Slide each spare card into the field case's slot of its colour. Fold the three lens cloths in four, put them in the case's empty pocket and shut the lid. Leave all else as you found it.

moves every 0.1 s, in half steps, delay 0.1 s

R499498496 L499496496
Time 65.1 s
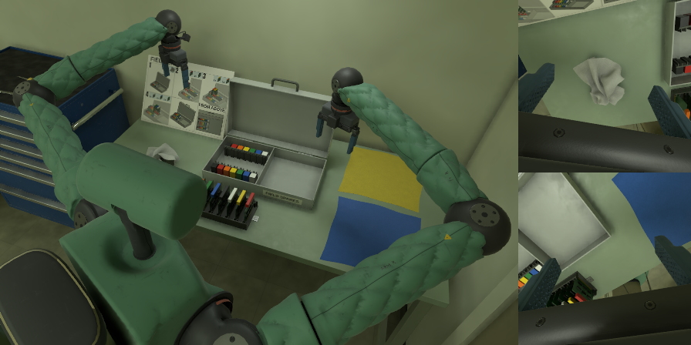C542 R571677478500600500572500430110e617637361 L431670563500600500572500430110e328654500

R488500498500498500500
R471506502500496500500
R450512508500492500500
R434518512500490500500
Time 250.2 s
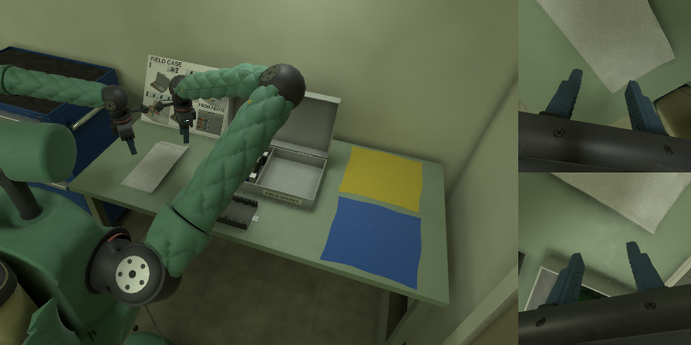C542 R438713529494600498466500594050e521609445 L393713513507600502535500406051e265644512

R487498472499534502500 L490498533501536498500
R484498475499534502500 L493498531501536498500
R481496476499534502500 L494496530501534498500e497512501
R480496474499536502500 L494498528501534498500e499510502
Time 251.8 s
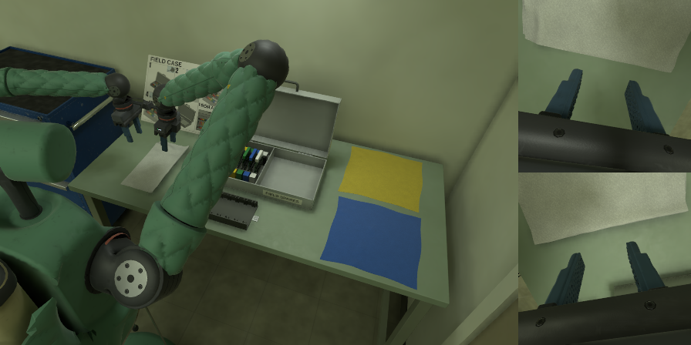C542 R426713517490599503534500594050e509592440 L391713530510599496466500406051e261652512

R501496498500500500500
hold
hold
R501498496 L501496498500502500500
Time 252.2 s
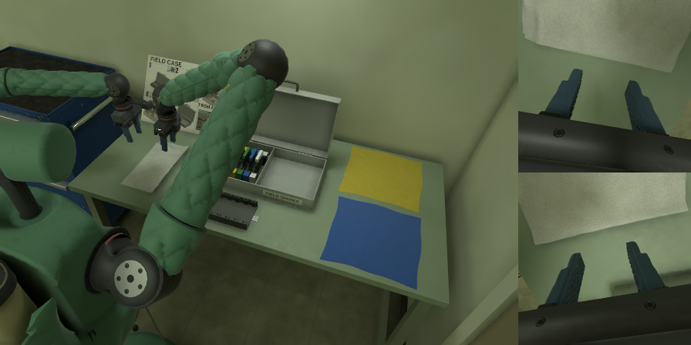C542 R426713517490599503534500594050e509592440 L391713530510599496466500406051e261652512

hold
R501498496
R504498495
hold
hold
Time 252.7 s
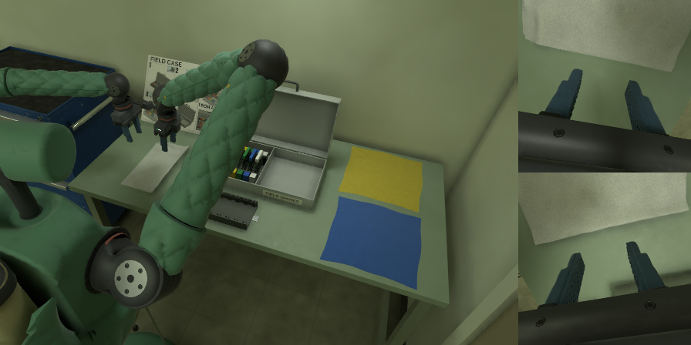C542 R426713517490599503534500594050e509592439 L391713530510599496466500406051e261652512

hold
R498506499 L503508497502500501500e509500505
R494518500500502500500 L508520496
R490530503 L510530495502500501500
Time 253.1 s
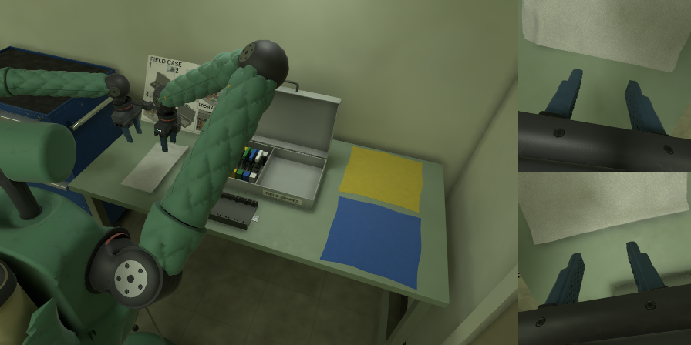C542 R426715517490599503534500594050e509592440 L391715530509599497465500406051e261652512

R490536505499500497500 L510536495501500503500
R488542504 L510542495
R486546503501500498500 L513546494501500503500
R486548503501500498500 L513546494e522518516
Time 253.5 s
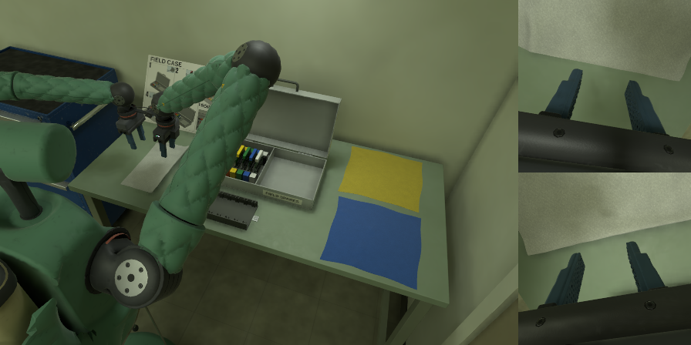C542 R423723518492600502535501594050e505595445 L393723530508600497466500406051e264654514

R486548503 L513548492501500503500e526516518
R489548502499500497500 L511548493e522520516
R493548502 L508550495e522524514
R496544501e479530535 L505544498
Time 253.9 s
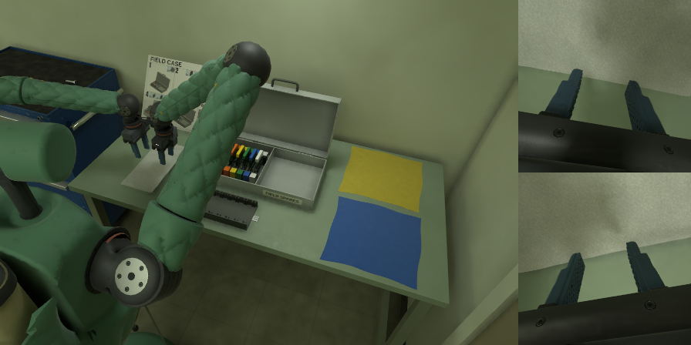C542 R421733519493600502535501594050e500598452 L395733529507600497466500406051e268657517

R498538499e485528531 L503538497
R499528497 L503528497
R499522496 L503520497502498501500
R501510496 L503510497
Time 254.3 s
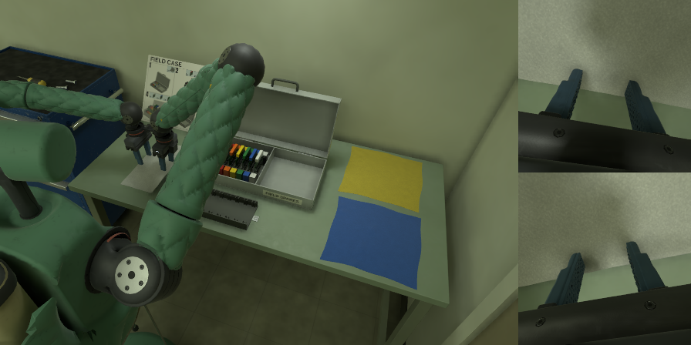C542 R420741520493600502535501594050e496602456 L396742529507600498466500406051e269660518

hold
hold
hold
hold
hold
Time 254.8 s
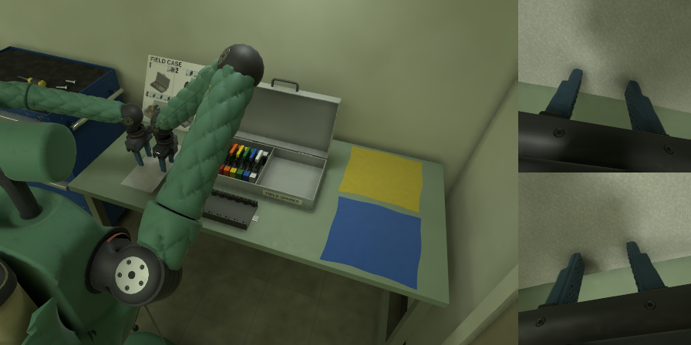C542 R420742520493600502535501594050e496602457 L396743529507600498466501406051e270661518

R502498501 L503496497
hold
R501496498
hold
hold
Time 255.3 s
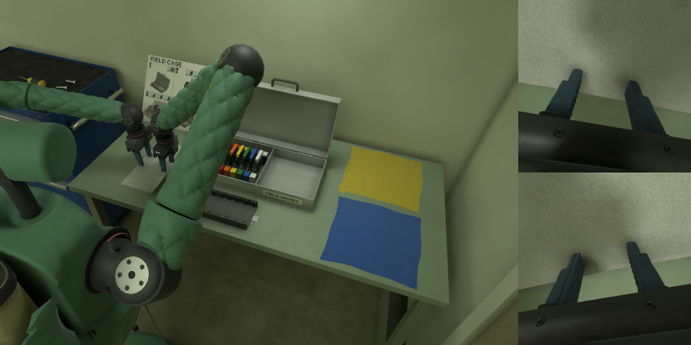C542 R420742520493600502535501594050e496602457 L396742529507600498466501406051e270661518

R501498498
R501500498 L501498498
R501502498 L501502498
R501504498 L501504496
